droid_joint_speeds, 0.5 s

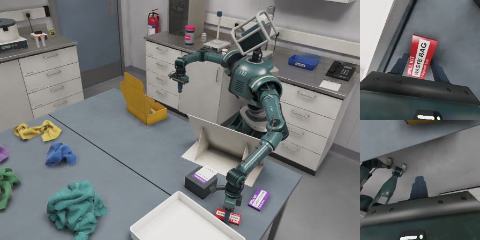R joints 72 65 -71 116 85 -97 13, 399 -291 160, -1 -1 -100, 59 -81 0, 0. L joints 73 76 -102 52 103 -62 -58, 388 677 18, 4 6 -100, -53 -84 -8, 60. Torso joints 402. Base. Camera 823 1451 1028, -21 -83 -53, -98 22 4

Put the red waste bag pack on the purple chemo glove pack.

[0.00, 0.00, 0.00, 0.00, 0.00, 0.00, 0.00, 1.00, 0.00, 0.00, 0.00, 0.00, 0.00, 0.00, 0.00, 0.54, 0.000, 0.000, 0.000, 0.000]
